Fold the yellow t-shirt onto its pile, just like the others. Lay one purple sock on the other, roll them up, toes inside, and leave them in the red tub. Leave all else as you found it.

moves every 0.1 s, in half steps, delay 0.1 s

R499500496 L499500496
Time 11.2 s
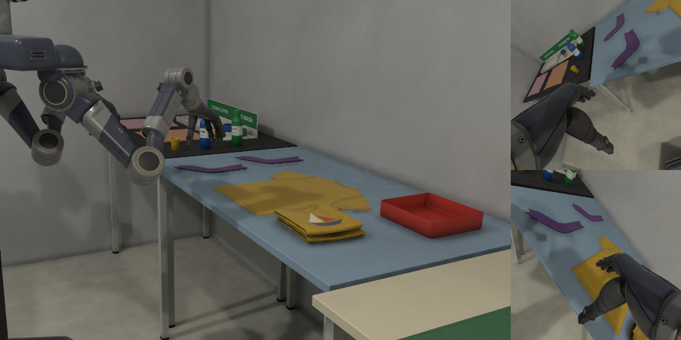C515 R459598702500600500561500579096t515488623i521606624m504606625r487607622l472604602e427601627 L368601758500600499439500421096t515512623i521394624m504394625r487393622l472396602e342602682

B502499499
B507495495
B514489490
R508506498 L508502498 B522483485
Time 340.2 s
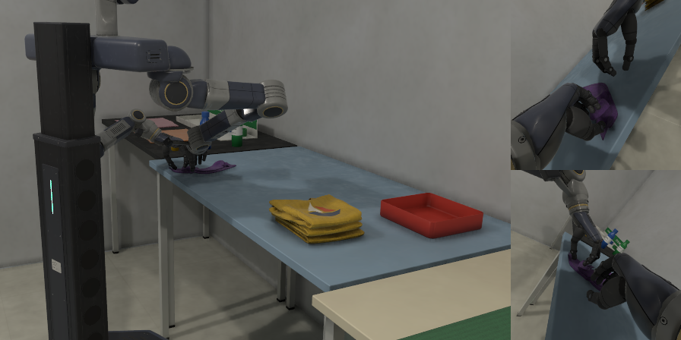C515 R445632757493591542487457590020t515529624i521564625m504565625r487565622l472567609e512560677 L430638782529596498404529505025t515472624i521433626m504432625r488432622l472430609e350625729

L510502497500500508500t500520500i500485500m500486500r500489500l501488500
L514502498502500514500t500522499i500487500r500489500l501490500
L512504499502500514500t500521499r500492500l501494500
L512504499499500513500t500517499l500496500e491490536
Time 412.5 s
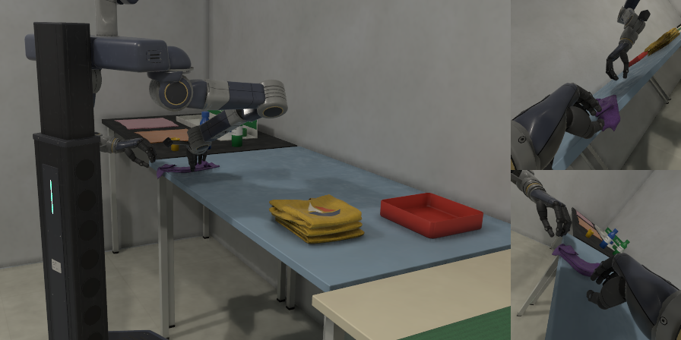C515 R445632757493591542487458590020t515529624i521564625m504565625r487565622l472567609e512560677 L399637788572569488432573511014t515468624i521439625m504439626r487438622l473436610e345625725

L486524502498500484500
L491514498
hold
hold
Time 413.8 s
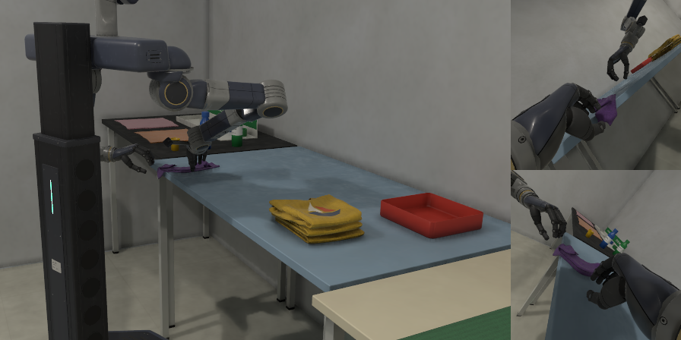C515 R445632757493591542487458590020t515529624i521564625m504565625r487565622l472567609e512560677 L398642788578561487439579509032t515477624i521429625m504429625r488431622l473428610e344625726

L504502499t500526500i500477500m500475500r500472500l499477496
L506502498501500498500m500482500l501486496
L505502496i500491500r500487499l501492497
L505502496r500495499
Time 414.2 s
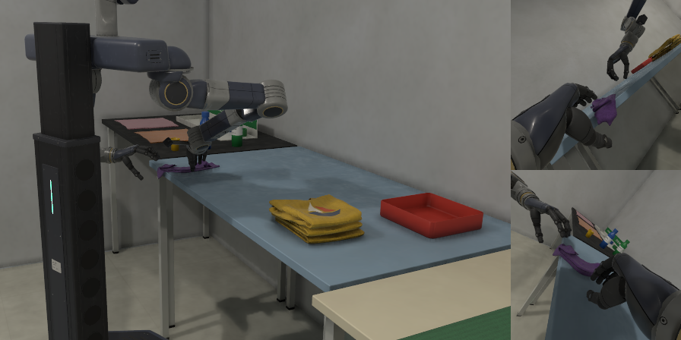C515 R445632757493591542487458590020t515529624i521564625m504565625r487565622l472567609e512560677 L399642788579561488440580510088t515505624i521403626m504402626r488402622l472403606e345625726

L505502496
L505502496499500498500
L506502498l499498499
L506500498
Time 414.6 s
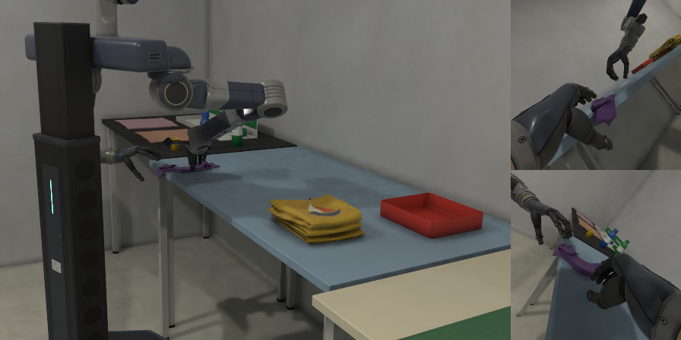C515 R445632757493591542487458590020t515529624i521564625m504565625r487565622l472567609e512560677 L400643788579560487441580509091t515507624i521400626m504400626r488399622l473402605e345625726

L506500498499500498500
L507502496l500498499
L505502496
L506500498501500498500
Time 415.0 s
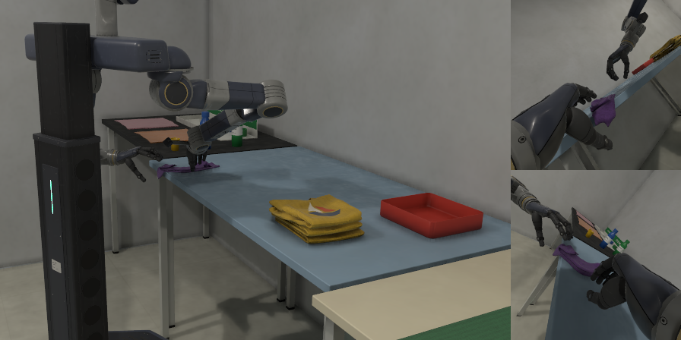C515 R445632757493591542487458590020t515529624i521564625m504565625r487565622l472567609e512560677 L402644788580559487442581509091t515507624i521400626m504400626r488399622l472401605e346625726

L508500498
L508502498499500498500
L507502496
L507502496499500498500
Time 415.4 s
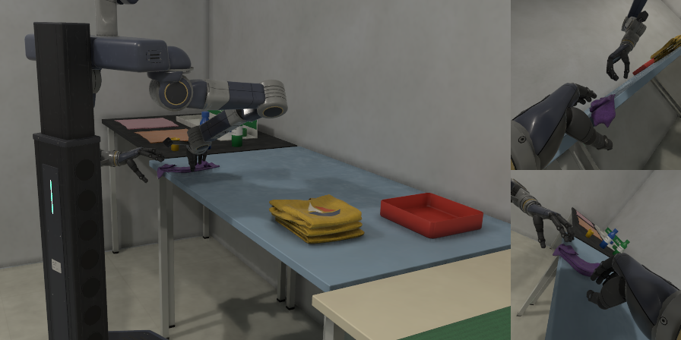C515 R445632757493591542487458590020t515529624i521564625m504565625r487565622l472567609e512560677 L403644788581558487443582509091t515507624i521400626m504400626r488399622l472400605e346625726

L509500495
L510500497499500498500
L510502497
L508502498501500498500
